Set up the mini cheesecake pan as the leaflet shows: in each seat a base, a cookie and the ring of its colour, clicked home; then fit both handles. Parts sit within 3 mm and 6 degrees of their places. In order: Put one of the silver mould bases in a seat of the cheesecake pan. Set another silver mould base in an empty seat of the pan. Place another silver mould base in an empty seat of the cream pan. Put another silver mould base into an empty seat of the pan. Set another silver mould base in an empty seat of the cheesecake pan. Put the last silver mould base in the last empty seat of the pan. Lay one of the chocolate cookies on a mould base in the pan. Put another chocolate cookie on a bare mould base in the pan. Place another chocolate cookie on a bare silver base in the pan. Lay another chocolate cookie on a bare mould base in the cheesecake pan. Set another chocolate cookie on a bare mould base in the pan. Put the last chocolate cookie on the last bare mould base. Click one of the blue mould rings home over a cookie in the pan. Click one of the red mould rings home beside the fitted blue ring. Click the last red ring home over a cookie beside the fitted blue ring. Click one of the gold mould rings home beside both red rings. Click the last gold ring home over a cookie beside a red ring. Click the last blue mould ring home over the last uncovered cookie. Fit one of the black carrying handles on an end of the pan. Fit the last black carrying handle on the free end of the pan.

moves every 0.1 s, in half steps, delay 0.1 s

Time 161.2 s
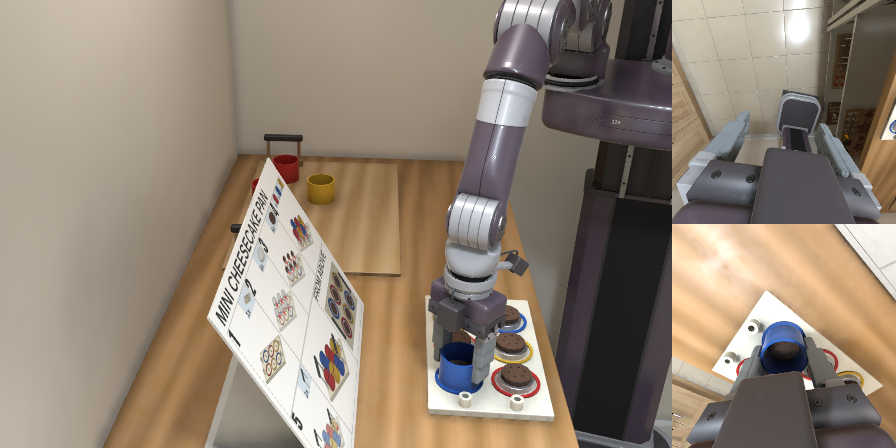C528 R544676469499600500431500572057e567566510 L666630457500600501405500532094e678519500

R502498501
hold
hold
hold
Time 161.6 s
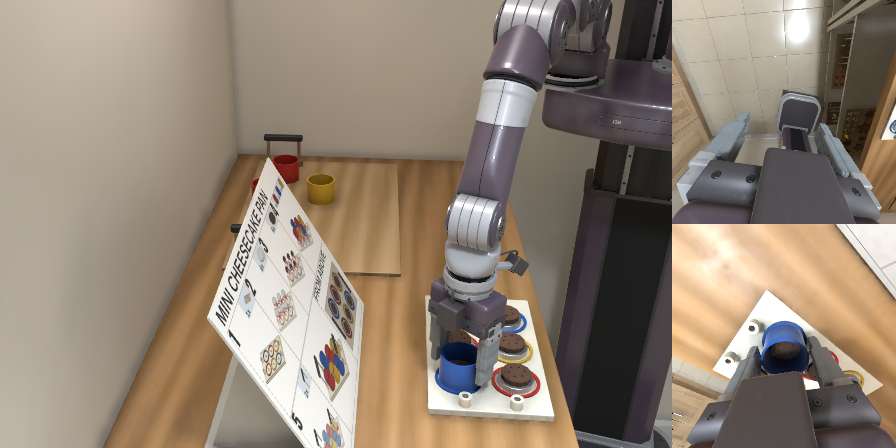C528 R545676468500600500431500572068e566567510 L666630457500600501405500532094e678518500

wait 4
R501498503
hold
hold
R501490503
R501478503
R501458503499502502500
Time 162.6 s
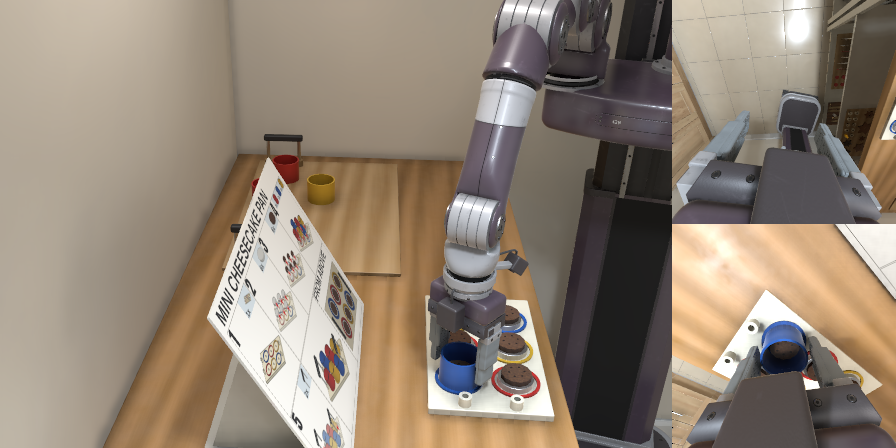C528 R544675469500600500431500572068e566566510 L666630457500600501405500532094e678518500

R499438504499506502500
R493418517499510502500
R486410536500514500500
R474428565500514500500
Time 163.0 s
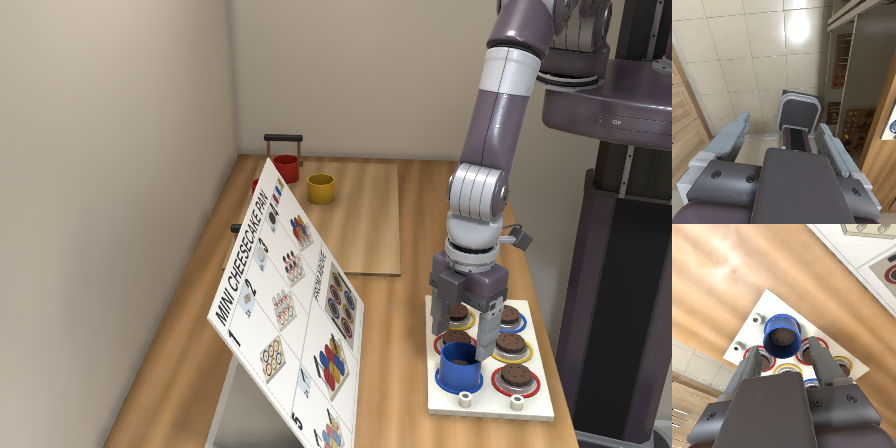C528 R544664470499600499433500575068e567555513 L666630457500600501405500532094e678518500

R465458590500514500500
R458486604500514500500
R456500607502514501500
R456504610501516503500
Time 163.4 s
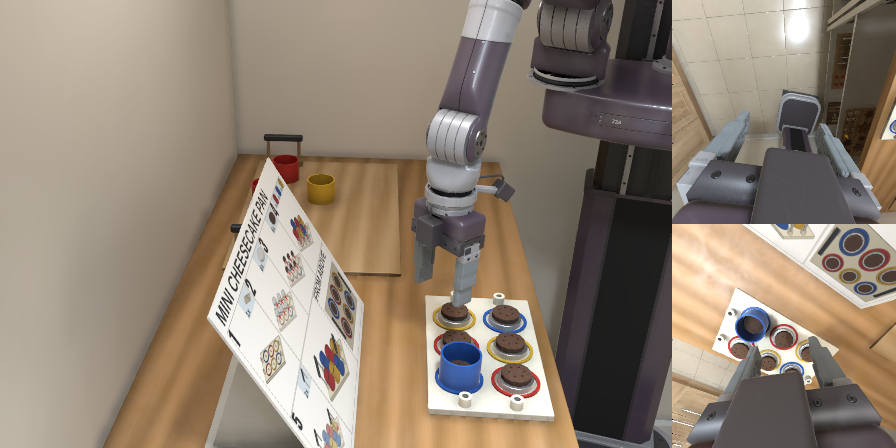C528 R537654487499600498441501581068e563542523 L666630457500600501405500532094e678519500

R458504608501516503500
R458504608501514503500
R456506610501514503500
R458504608502514501500
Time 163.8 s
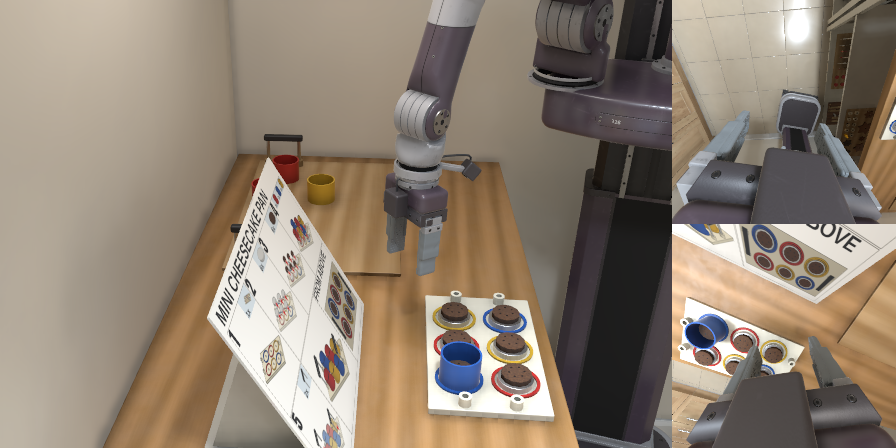C528 R528655509497600497450501587068e555537534 L666630457500600501405500532094e678519500

R458504608502514501500
R458506608501514503500
R458506608501514503500
R456504607501516503500
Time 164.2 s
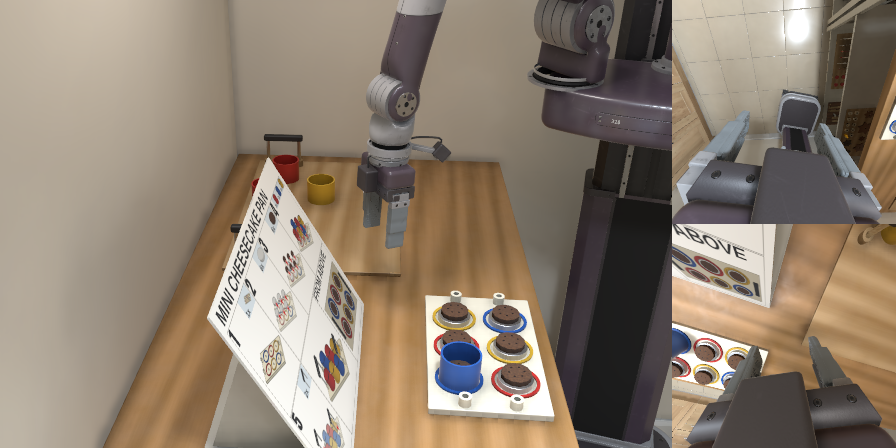C528 R518656532496600497459501591068e547536548 L666630457500600501405500532094e678519500

R456504610501516503500
R458506608501514503500
R458506608502514504500
R458504608502514504500
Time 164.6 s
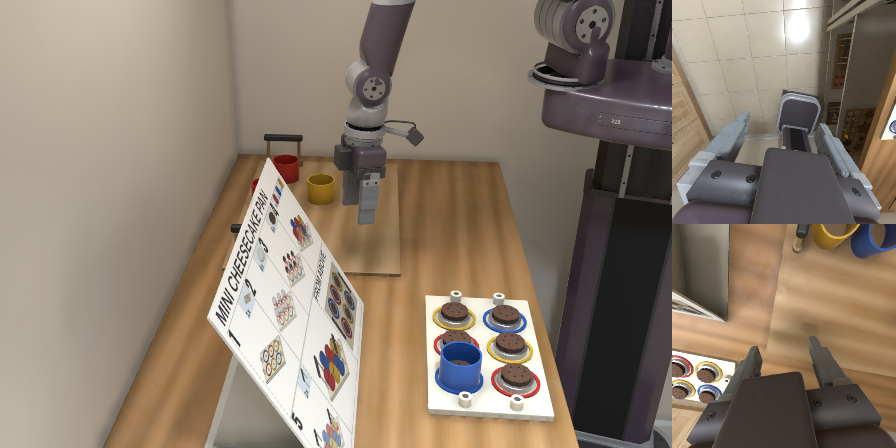C528 R509657554494600497469501595068e540537563 L666630457500600501405500532094e678519500

R456504610501514503500
R458506608501514503500
R456506610502516501500
R456504610503516502500
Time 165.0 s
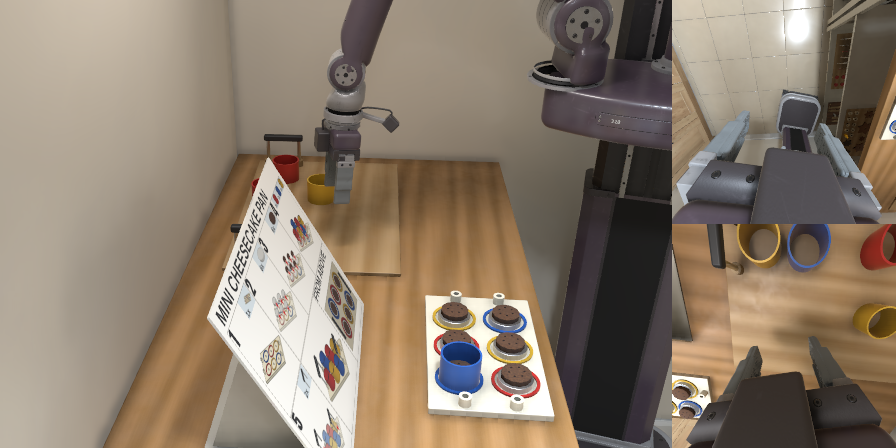C528 R500659576492600497479501598068e536540578 L666630457500600501405500532094e678519500

R456504610502514504500
R456504610502514504500
R459504610501514503500
R458504608501514503500
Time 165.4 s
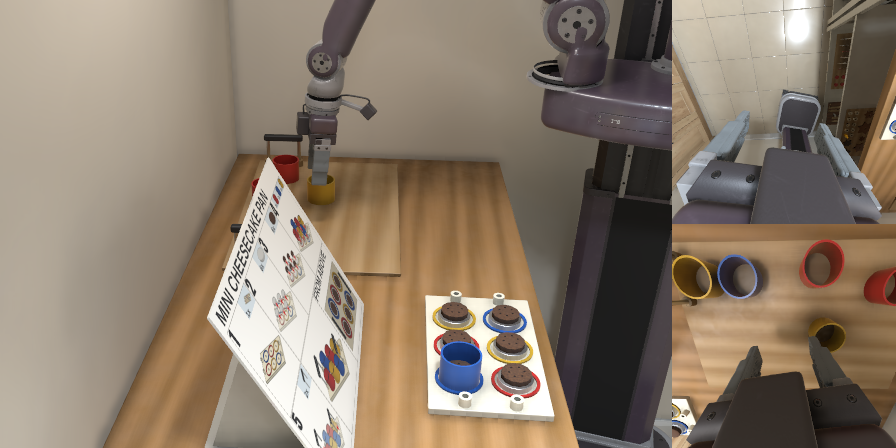C528 R490660599491600498490501599068e534545592 L666630457500600501405500532094e678519500

R458506608502516504500
R455506609502516504500
R456506607501514503500
R460508601501512503500
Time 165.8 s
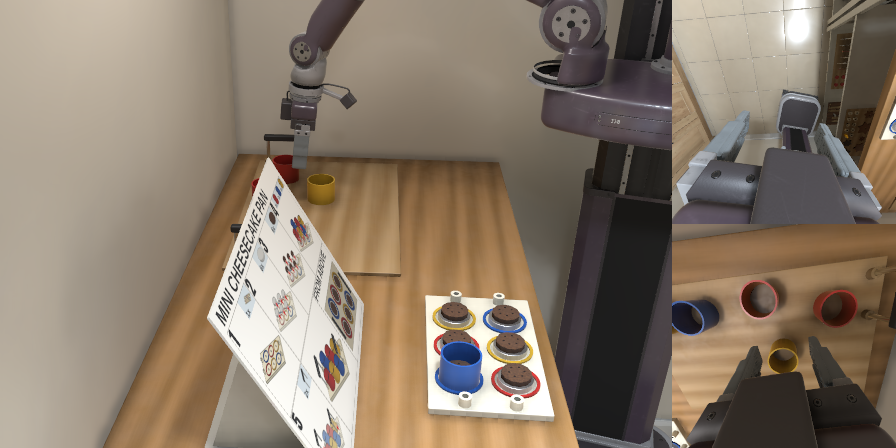C528 R481661622490599499500501600068e532554605 L666630457500600501405500532094e678519500

R465512590502512504500
R475518563503510502500
R486520539503506502500
R495516518
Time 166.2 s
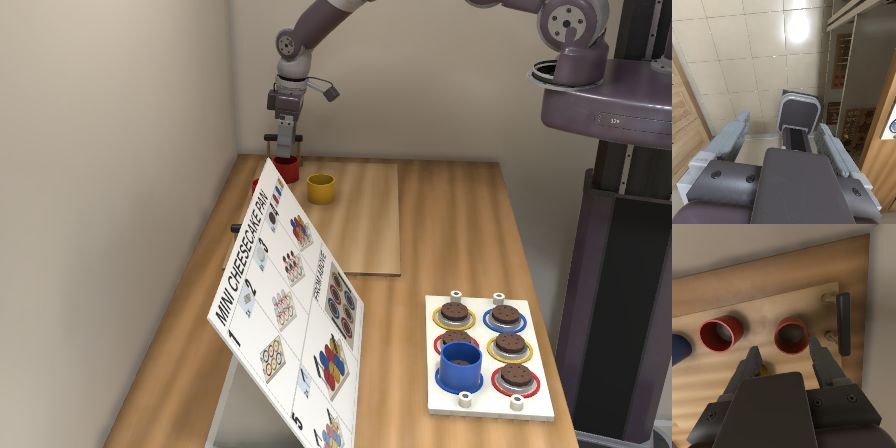C528 R474664640489599500509501600068e531567614 L666630457500600501405500532094e678519500

R498508506501502503500
hold
hold
hold
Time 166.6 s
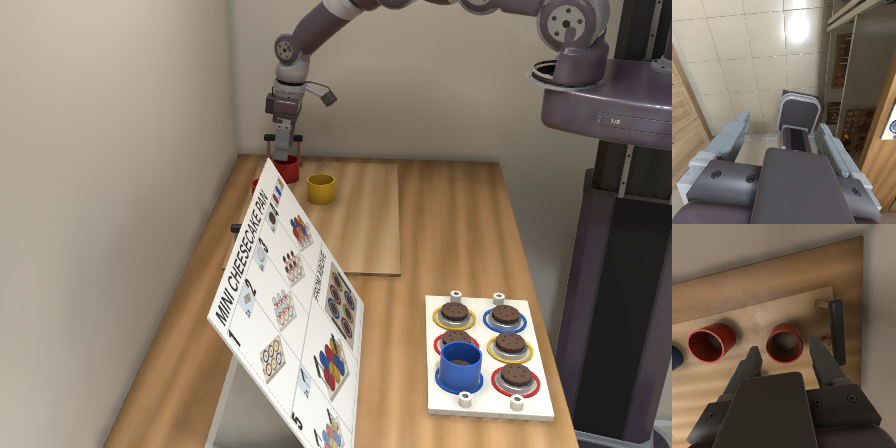C528 R473667642488599501510500599068e531571615 L666630457500600501405500532094e678519500

hold
hold
R504498498
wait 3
R506512499
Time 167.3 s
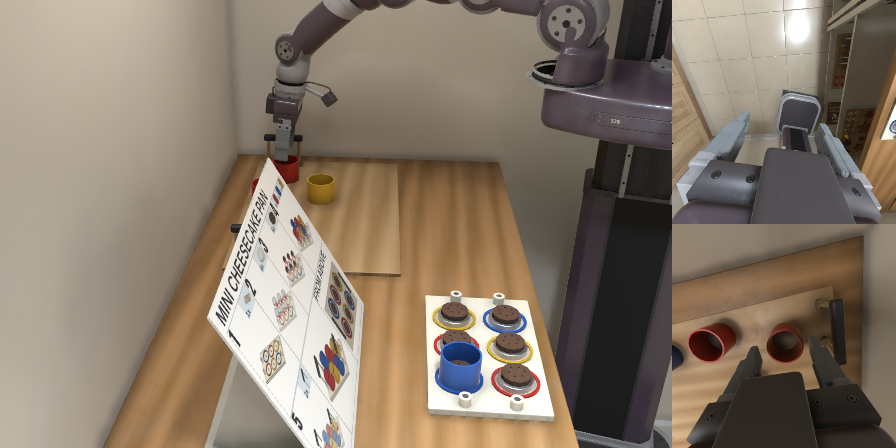C528 R473667642488599501510500599068e531571615 L666630457500600501405500532094e678519500

R508528498
R507534500
R504528501500500500500
R503520499
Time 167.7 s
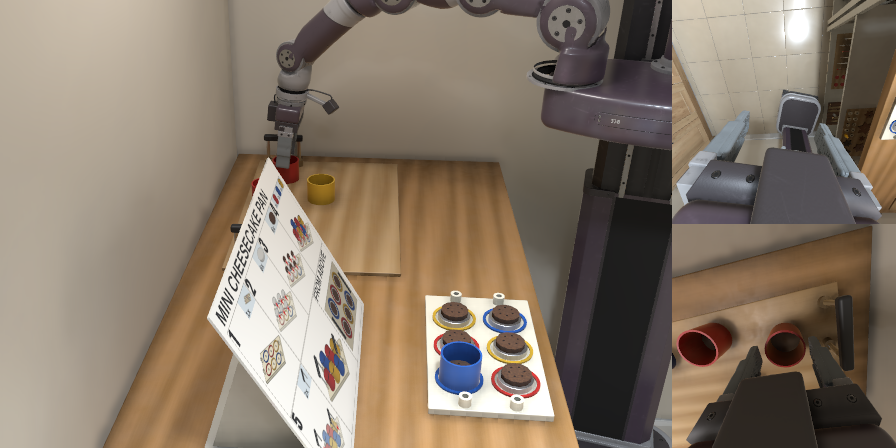C528 R474672642488599501510500599068e531574615 L666630457500600501405500532094e678519500

R503514499
R502508501
hold
R503500499
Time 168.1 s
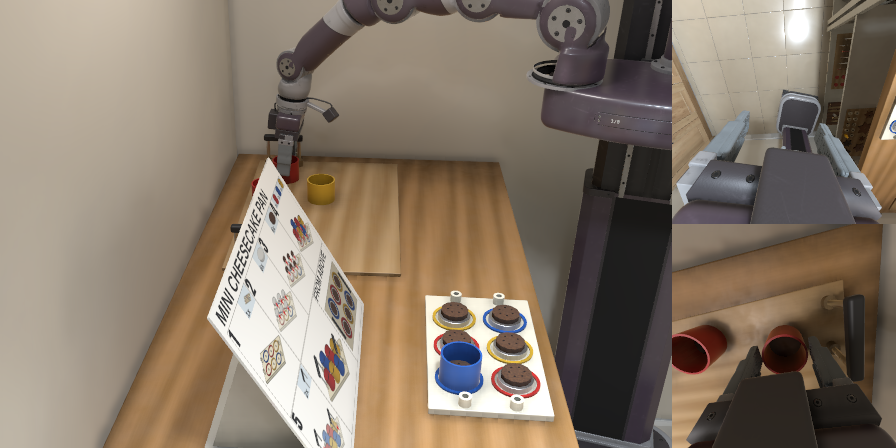C528 R474675642488599501510500599068e531578615 L666630457500600501405500532094e678519500

hold
hold
hold
R502498501500500500480
hold
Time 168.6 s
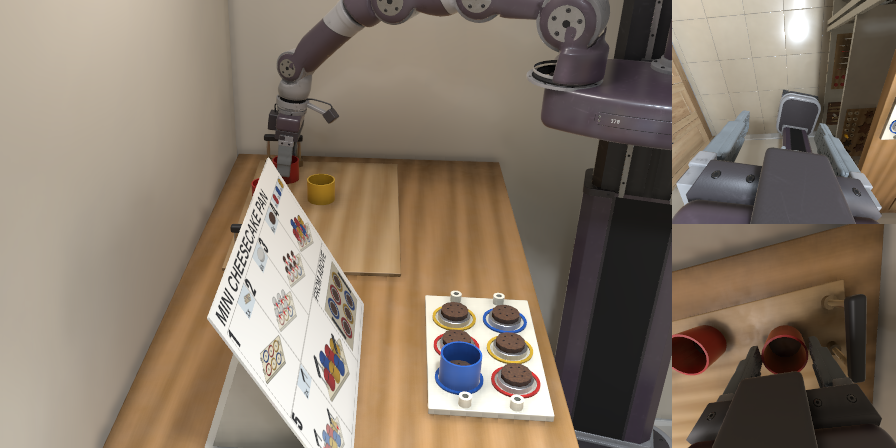C528 R474676642488599501510500599068e531578615 L666630457500600501405500532094e678519500

hold
hold
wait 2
R503486499
R503470499
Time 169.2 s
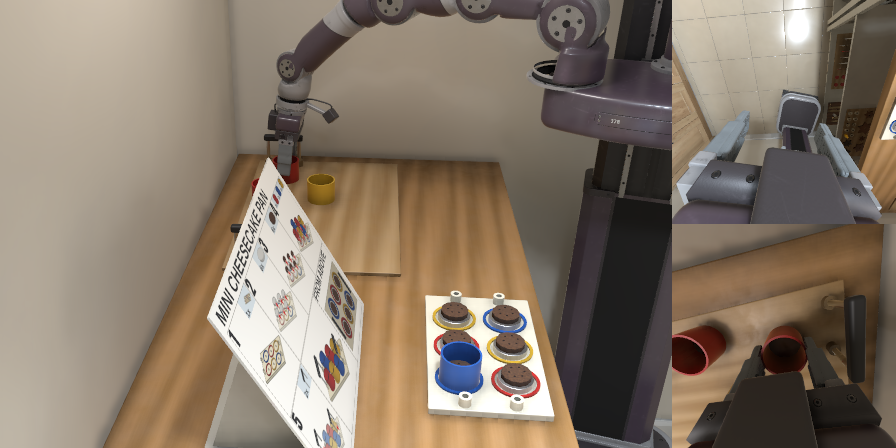C528 R474676642488599501510500599057e531578615 L666630457500600501405500532094e678519500

R503450495
R506434487
R517426463
R528432435
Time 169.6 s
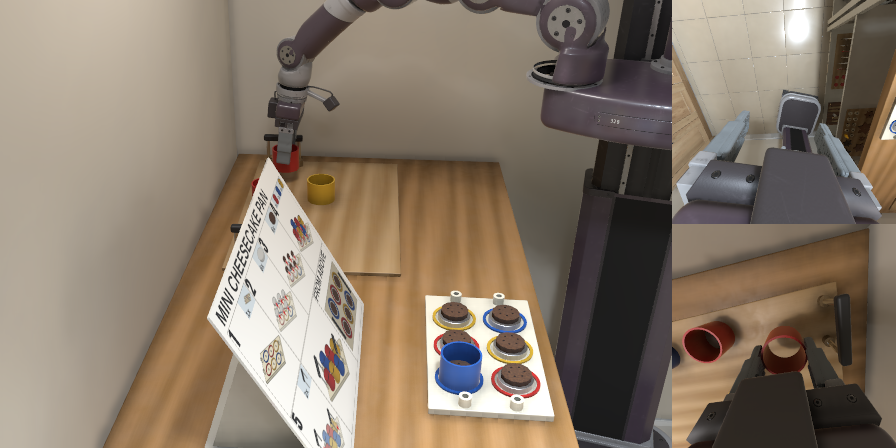C528 R474667641488599501510500599057e531569614 L666630457500600501405500532094e678519500

R535452410
R540476399
R543492394
R541498393
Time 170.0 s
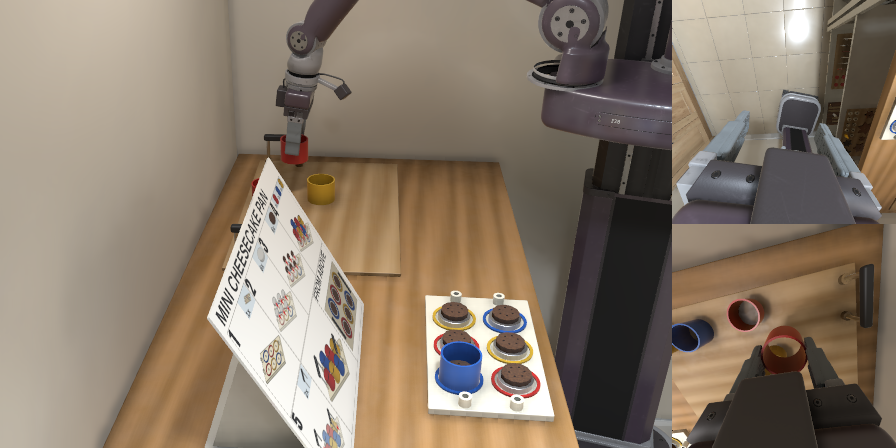C528 R480657624487599502510499599057e533551605 L666630457500600501405500532094e678519500

R541498393
R543498394
R545498395
R543498394
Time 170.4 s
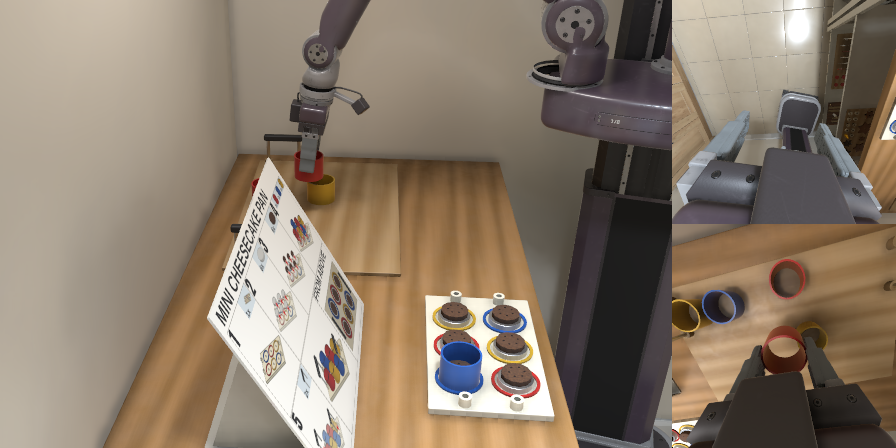C528 R488657601488599502510499599057e535543592 L666630457501600501405500532094e678519500

R541498393
R543498394
R543498394e506486430 Le500502500
R543498394
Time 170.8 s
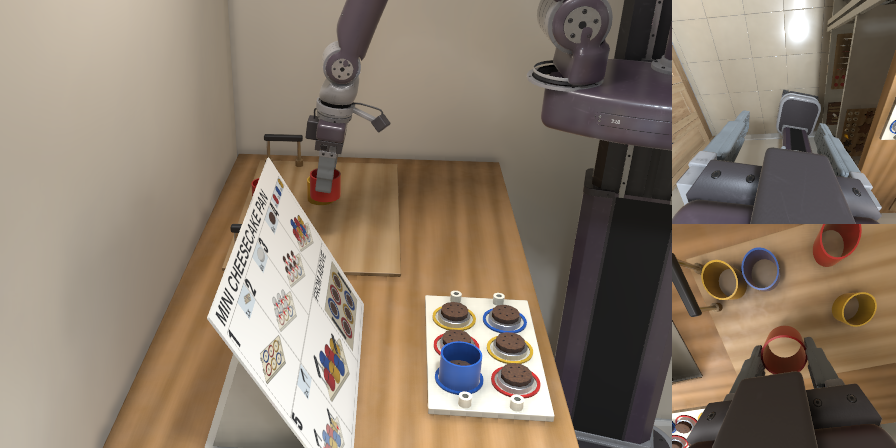C528 R497657579488599502510499599057e537539578 L666630457501600501405500532094e678519500

R543500394
R545498395
R551498397
R556498400
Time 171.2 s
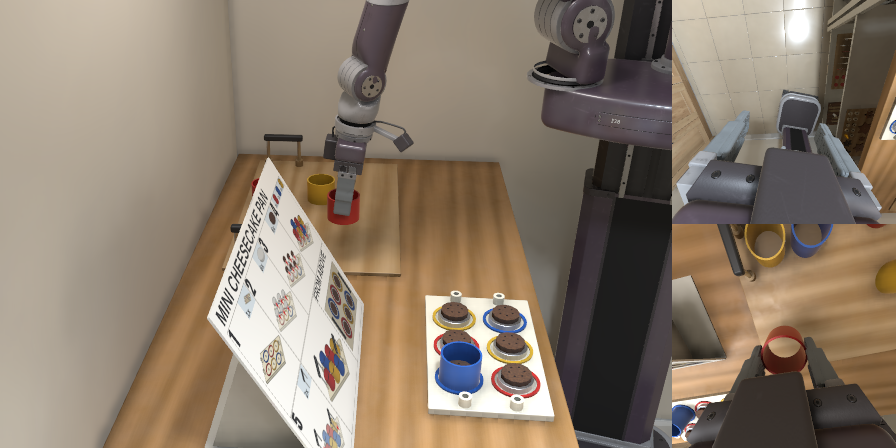C528 R505657557488599502510499599057e541537563 L666630457501600501405500532094e678519500

R561498404
R564498406
R567500405
R569500406
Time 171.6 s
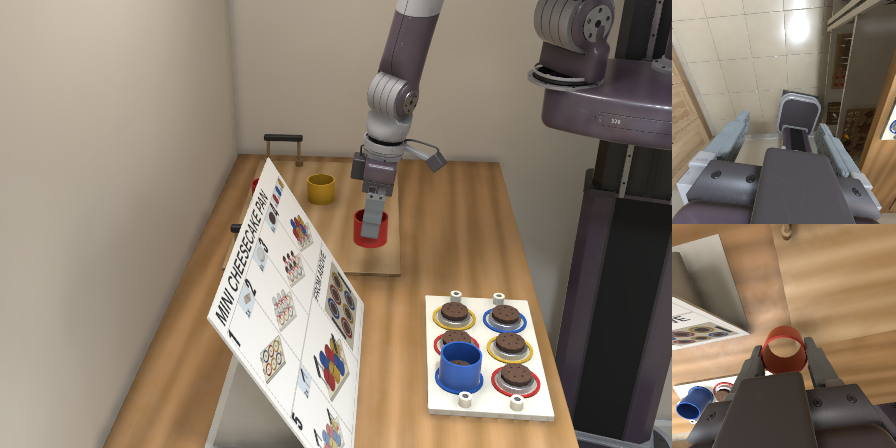C528 R516657536487599502511499599057e549536549 L666630457501600501405500532094e678519500

R569500409
R569498409
R568498408
R566500410
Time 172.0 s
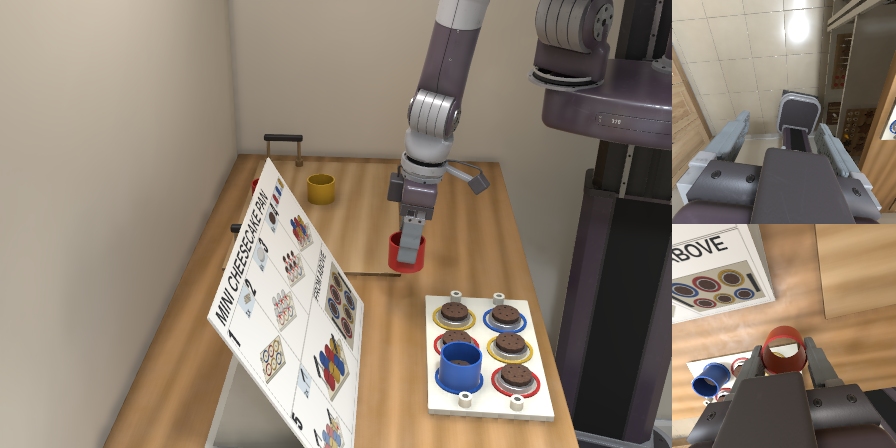C528 R530657516487599502511499599057e559537536 L666630457500600501405500532094e678519500

R565500409
R568500408
R569498406
R566498407
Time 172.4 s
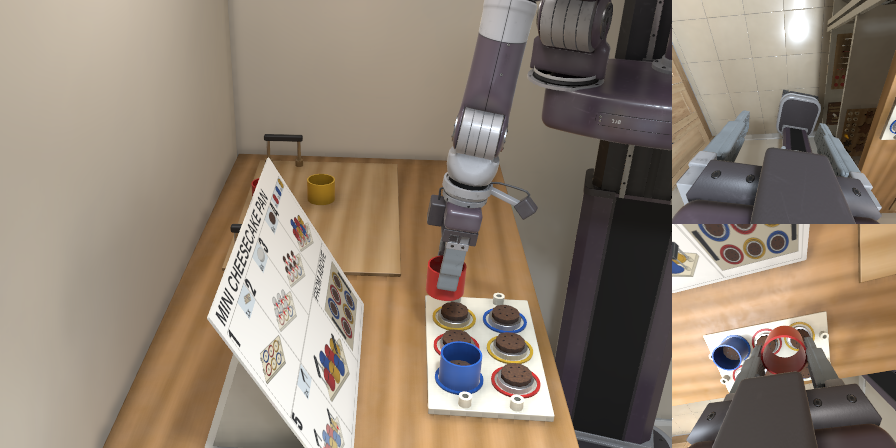C528 R543657497487599502511500599057e570540526 L666630457500600501405500532094e678519500

R566500407
R564506410
R560522420
R548536434
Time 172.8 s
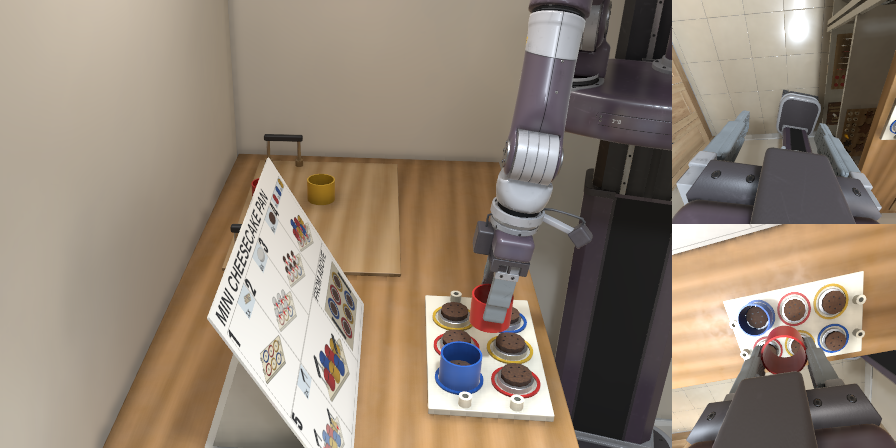C528 R557658477487599502511500599057e579546516 L666630457500600501405500532094e678519500

R532544459
R516544479
R506532494
R502518501
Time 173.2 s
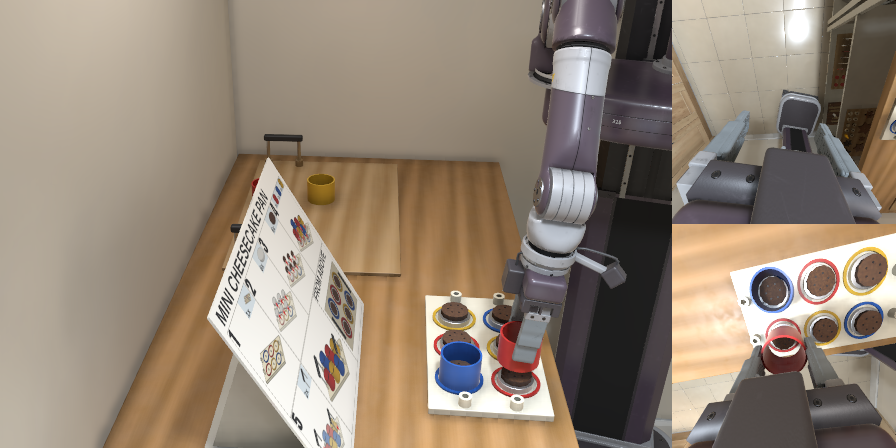C528 R564666467488599502510500599057e583556509 L666630457500600501405500532094e678519500

hold
hold
R500498500
hold
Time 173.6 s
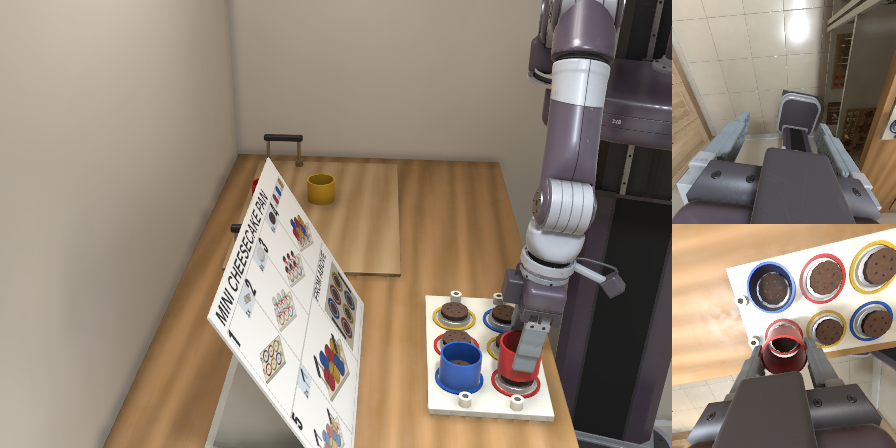C528 R564669467488599501510500599057e583558509 L666630457500600501405500532094e678519500

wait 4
R501498503
hold
R499504502
R498510503
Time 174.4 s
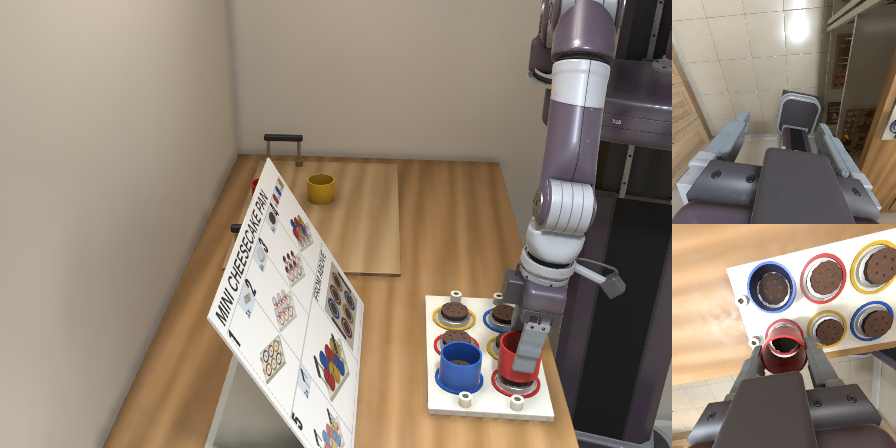C528 R564669467488599501510500599057e583558509 L666630457500600501405500532094e678519500

R498514503
R501516503
R501514503
R501512503
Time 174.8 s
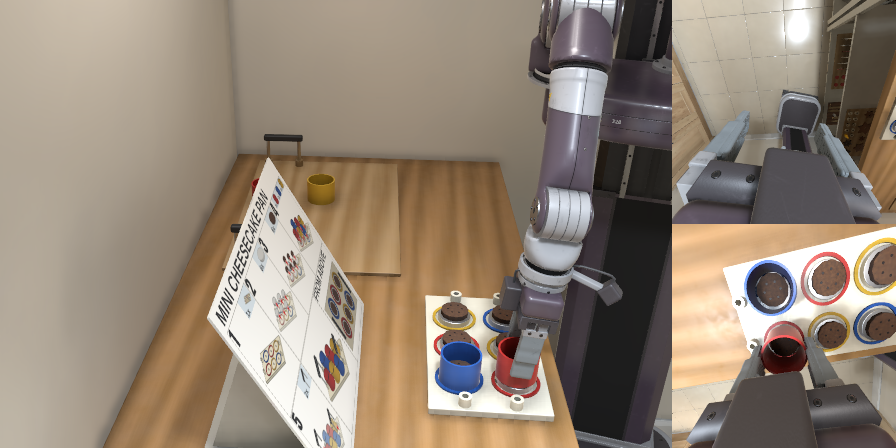C528 R564672467488599501510500599057e583561508 L666630457500600501405500532094e678519500

R501510503
R501508503
R501504503
hold
